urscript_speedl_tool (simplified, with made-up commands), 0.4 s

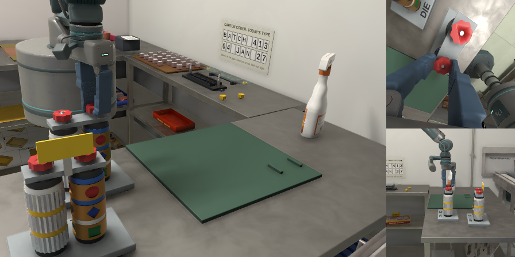R -205 283 726, 0 100 0, -74 0 67, 32. Camera 477, 3 41 91, 100 -7 0

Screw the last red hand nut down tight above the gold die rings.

speedl(in_tool([-0.031, -0.015, 0.001, -0.01, 0.00, 2.23]), a=5)
rq_move(191)
